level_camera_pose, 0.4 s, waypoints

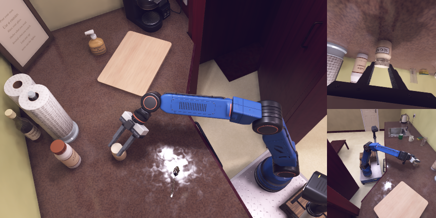R -274 1132 428, -63 52 -58, 68 1 -73, 50. Camera 2155, -5 87 48, 100 5 0
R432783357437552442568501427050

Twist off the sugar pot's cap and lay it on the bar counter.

R431786356466553422592503461040
